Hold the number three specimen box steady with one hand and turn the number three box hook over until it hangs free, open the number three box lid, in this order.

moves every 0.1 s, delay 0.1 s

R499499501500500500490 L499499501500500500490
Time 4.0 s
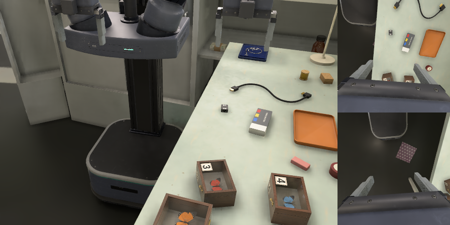C534 R439580453500600500597500476110e405488515 L546577435500600500597500476110e534486506

R501501500499502499500 L499500500500502500500
R504503498498505498500 L498502497499506500500
R510506494496510497500 L497506493499511500500
R515510490494515496500 L495509488499517499500
R520514487493520494500 L493513483499523499500
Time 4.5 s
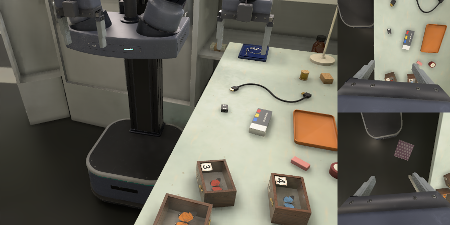C534 R443582450503600496594496465100e406488515 L545579433500600499593500464100e534487504

R523516485491524493500 L492515480498527499500
R526517482490526491500 L491517479498531499500
R527517482491526490500 L492517479498531499500
R526517482492526488500 L491517478498531499500
R526517482492526487500 L491517478497530498500
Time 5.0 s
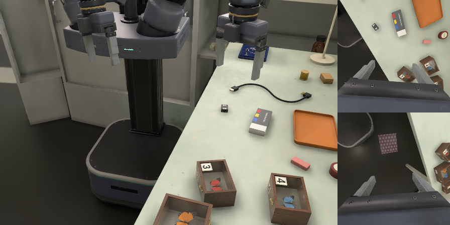C534 R456591441512597477566475430100e416491512 L542589421501600497561497421100e535493494

R525517483492526486500 L491517478497531498500
R526516483492525486500 L492516478498530498500
R526516482493524484500 L492517478498530498500
R526516482494523483500 L491517478498531498500
R526516483494523482500 L491517478498531497500
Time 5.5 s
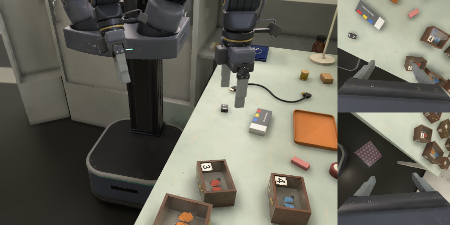C534 R471601430522588457517453413100e430497509 L537599408501600493507493401100e537502483

R526516483495522481500 L492516478498530497500
R526516483495521480500 L491516478497530497500
R526516482496521479500 L491517478497531496500
R526516483496520478500 L491517478498531496500
R525515483496519478500 L492516478498530496500
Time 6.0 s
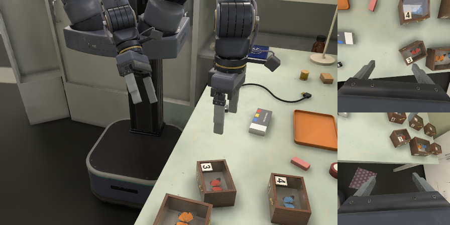C534 R486611420530574440464450421100e443508504 L533609395501599489450491414100e537514473

R526516483497519477500 L491517478498530496500
R526515483498517476500 L491517479498530496500
R525515484498516475500e500535479 L491517478498530495500
R524515484498515475500 L491516478498530495500
R524514486498513477500 L492514481498527496500
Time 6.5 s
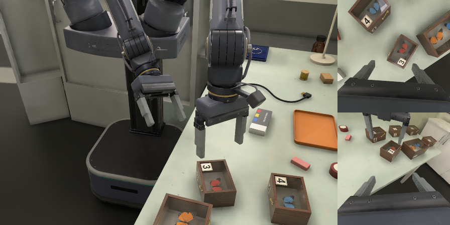C534 R500620411536556426422474443100e448525495 L528619382502599485411495456100e535528464

R520511487498511479500 L494513483498523496500
R515507490498508484500 L495510487498518497500
R510505493499505489500 L496506492499513498500
R506502498499502494500 L498502497499507499500
hold
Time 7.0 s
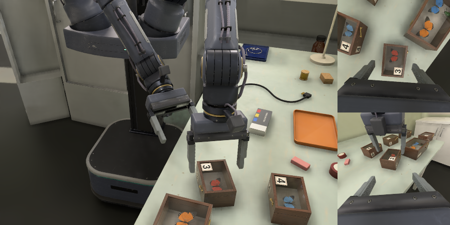C534 R509625405538543418410499457100e447541488 L526624375502599483401500490100e532540459

R500499501500500499500
hold
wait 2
L499498501
R499498502 L499497502
hold
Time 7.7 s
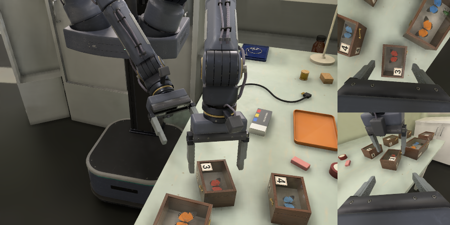C534 R509625405539542418410500457100e446543488 L526625374501598482400500491100e532540459

R499498502 L499498502
hold
hold
L499502501500500500488
L499505501
L500511501
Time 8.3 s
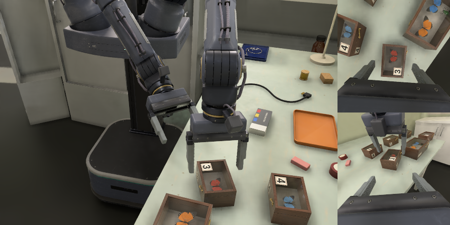C534 R509625405539542418410500457100e446542488 L526625375501598483400500491100e532540459

L500515501
L500517502
L499516502
L500512501
L499507501
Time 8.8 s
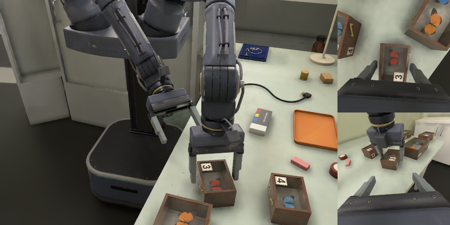C534 R509625405539542418410500457100e446542488 L526634375501598483400500491088e532545458

L499502501
hold
hold
L499499501500500500460
L499499501500500500460
L499499502500500500460
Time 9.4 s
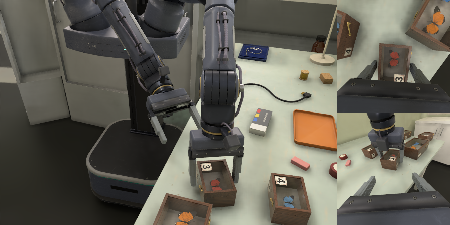C534 R509625405539542418410500457100e446542488 L526635375501598483400500491088e531547457

hold
L500498501
L500498501500500499460
L499498501500500499490
L499498502500500500490
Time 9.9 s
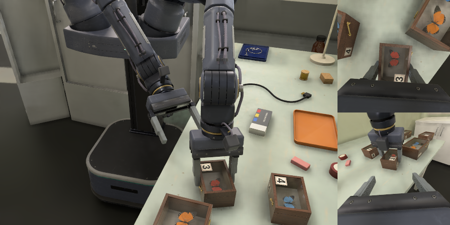C534 R509625405539542418410500457100e446542488 L526635375502598483400500491070e531547457

L500499502500500500490
L500499501
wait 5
L499497502500499500500
L498496503500498500500
L496495506500494500500
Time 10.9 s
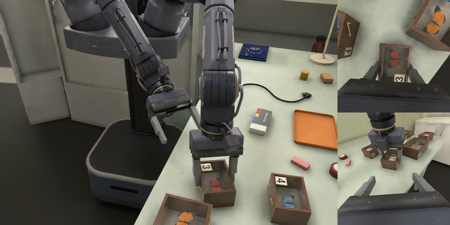C534 R509625405539542418410500457100e446542488 L526635375502599483400500490070e531546457

L493494509499489500500
L491496512499484500500
L489498515500481500500
L490500513500483500500
L493501509500489500500
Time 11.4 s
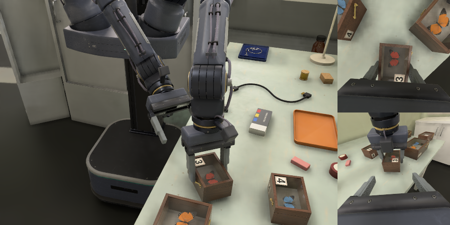C534 R509625405539542418410500457100e446542488 L522634380506598483406500467069e529539458

L496502506501495500500
L499501503500498500520
hold
L500499501
hold
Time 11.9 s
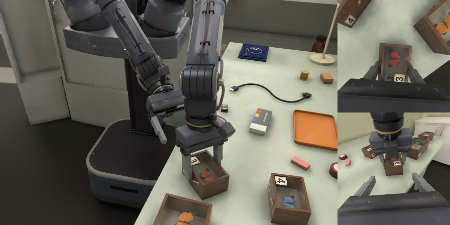C534 R509625405539542418410500457100e446542488 L520635382507598484410500457070e528538458

L499499501
hold
hold
hold
R501502498500500500490 L500498500500502498520
R503506493 L501497498500504496500
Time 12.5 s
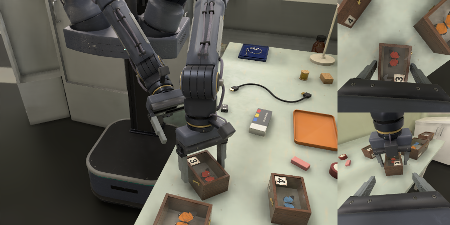C534 R509625405539542418410500457100e446542488 L520636382507598484410500457089e528538458

R505512487 L501495496500506493500
R507516482500500500493 L502493493500508490500
R508517480 L502492491501509488500
R509516480 L503492491501510487500
R507512484 L503492491500511487500
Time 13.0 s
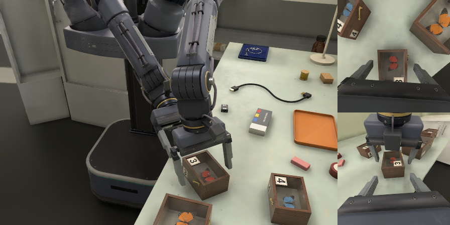C534 R513632396539543418410500457086e450556488 L521633378520597483406514469109e522539456

R506508488 L503491491500511487500
R504503492 L503490490500511487500
R503501496499500500460 L502491490500511487500
R501500499499500500460 L502491490500510487500
R499499501500500500460 L503491490500510487500
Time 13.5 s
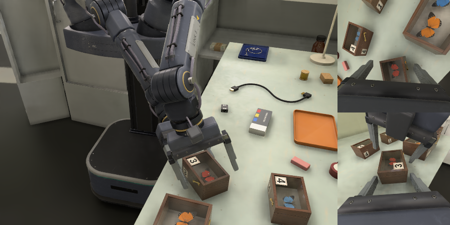C534 R516637390539542418410500457086e453570491 L523629372539590478408537489109e513540454

L502492491500510488500
R499499502500500500460 L502492492500509489500
R499499502500500500490 L501493494500507492500
R499499502500500500490 L501496497500504495500
R498499503500500500490 L500497499500502497500
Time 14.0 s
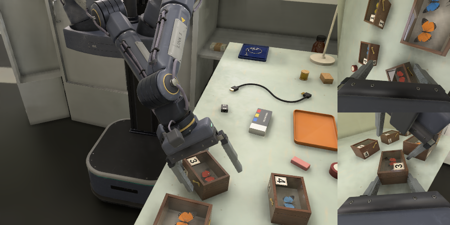C534 R517637389539543418410500457069e453571491 L525625367552580471417555504109e507542453

R498499503
hold
hold
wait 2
L501499502
L502499503
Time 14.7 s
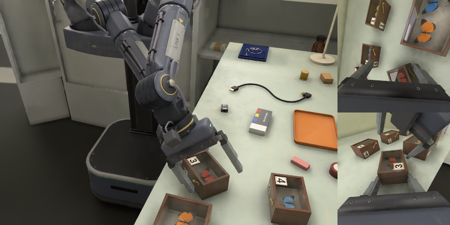C534 R517637389539543418410500457069e453571491 L525625366553579470418557506109e506543453

L503498503
L503498503
L504499504
L503499504
L499499501
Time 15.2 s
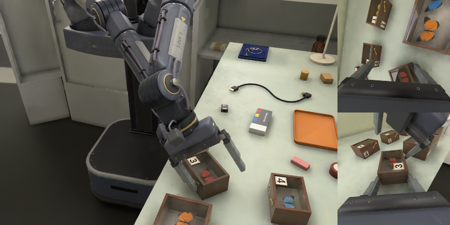C534 R517637389539543418410500457069e453571491 L527625367553579470418557506110e508541453

hold
hold
L499498502
hold
hold
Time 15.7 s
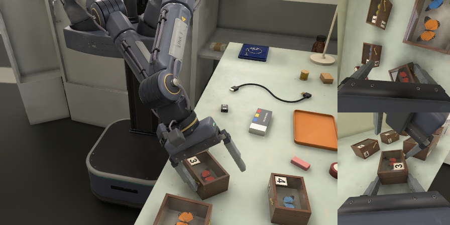C534 R517637389539543418410500457069e453571491 L527625367553579470418557506110e508541453

hold
L499496501
L499493501
L499492502
L498492504
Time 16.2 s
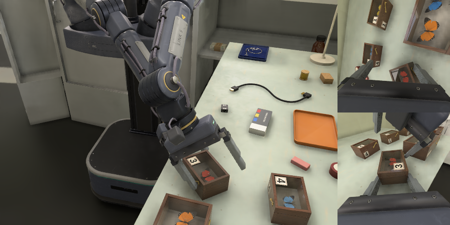C534 R517637389539543418410500457069e453571491 L526624367553579470418557506110e508541454

L498492505
L498494506
L498495506
L497495507
L497497507
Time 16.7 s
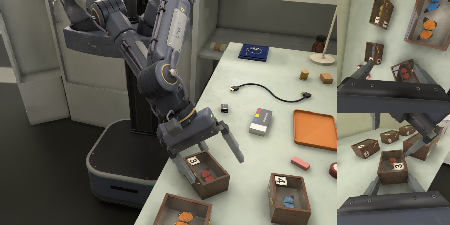C534 R517637389539543418410500457069e453571491 L526621370553579470418557506110e508536455

L497498507
L496499507
L496500507
hold
hold
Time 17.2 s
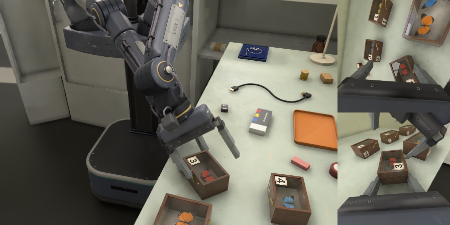C534 R517637389539543418410500457069e453571491 L524621373553579470418557506109e507533456

hold
hold
hold
hold
hold
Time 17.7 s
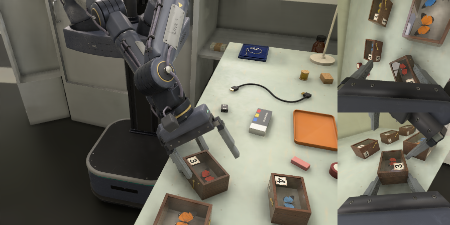C534 R517637389539543418410500457069e453571491 L524621373553579470418557506109e507533456

hold
L501499502
L502499503500500501500
L504495504499497504500
L506492506498494507500
L508490507497493510500
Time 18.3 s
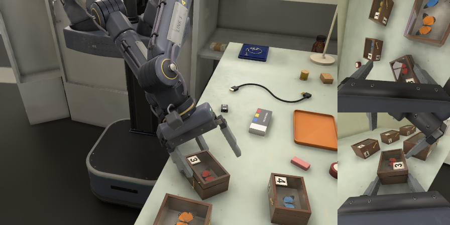C534 R517637389539543418410500457069e453571491 L525620374551581471416554503110e509532456

L509490508497493511500
L510490508498492511500
L510492508498492511500
L511493509498493511500
L512494510498493511500
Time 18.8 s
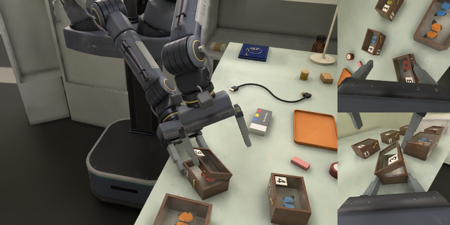C534 R517637389539543418410500457069e453571491 L530615377536589472407534488110e519525460

L512495509499493510500
L512496509499493510500
L511498509499493510500
L512498510500493510500
L512499510500493510500
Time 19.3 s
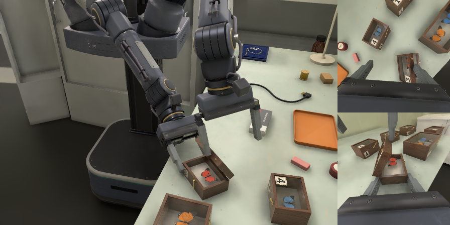C534 R517637389539543418410500457069e453571491 L536613382520594474404514475110e530521466

L512500510500493510500
L511502509500494509500
L511503509500494509500
L511504509500494509500
L511504509501494509500
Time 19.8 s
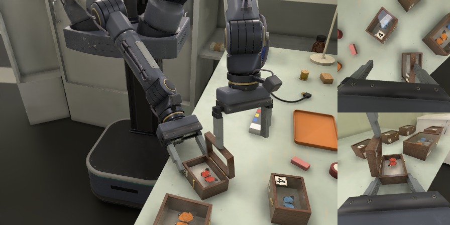C534 R517637389539543418410500457069e453571491 L543614386505597475407495463109e541521470

L509504508501495507500
L506503506500497506500
L505502505500499505500
L505502504500500504500
hold
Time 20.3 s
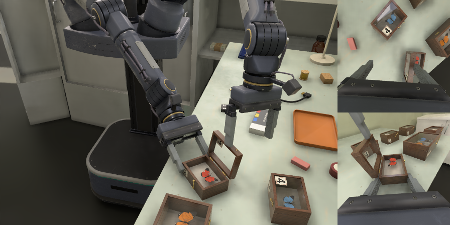C534 R517637389539543418410500457069e453571491 L547617390494597476411484458109e548524474

hold
hold
R499499502500500500526 L499497501
L500493502
L500487503
L500480505
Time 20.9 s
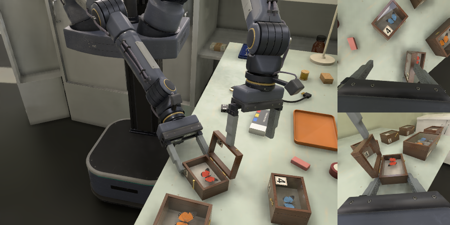C534 R517637389539543418410500457079e453571491 L548616390493597476411483458109e549524474

R498497502 L501471508
L502462510
L503459512
L502461511
R497498505 L502468508
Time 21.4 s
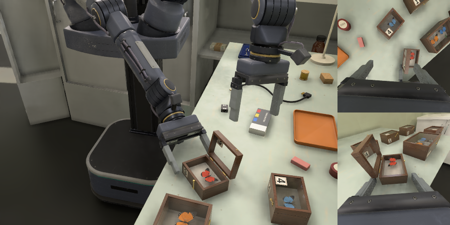C534 R517637389539543418410500457095e453571491 L549600394493597476411483458109e549514481

R495496508 L501480506501500500500
R493492512 L500490504
R491488517
R490482522
R488477525e493457498
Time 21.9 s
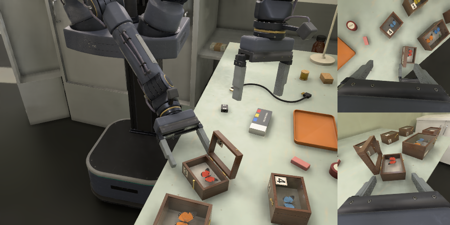C534 R514634394539543418410500457095e451560489 L549590396493597477411484458109e548509485

R488474526
R488472526
R490477520
R493485512
R496493506
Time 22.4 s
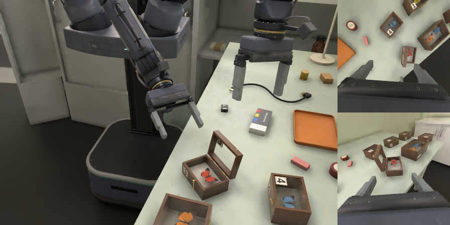C534 R508621407539542418410500457095e446538489 L549590396493597477411484458109e548509485

hold
hold
hold
hold
hold
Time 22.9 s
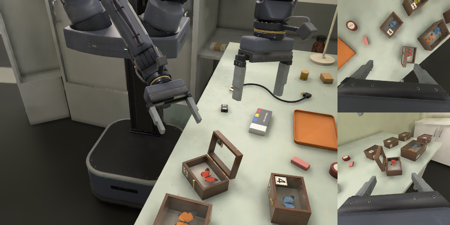C534 R508620408539543418410500457095e445535489 L549590396493597477411484458109e548509485

hold
hold
hold
hold
hold
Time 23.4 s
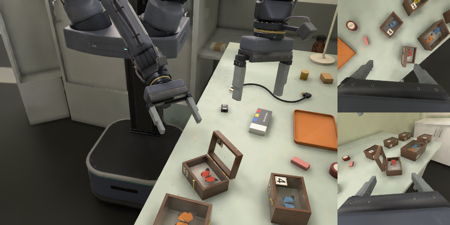C534 R508620408539543418410500457095e445535489 L549590396493597477411484458109e548509485

done
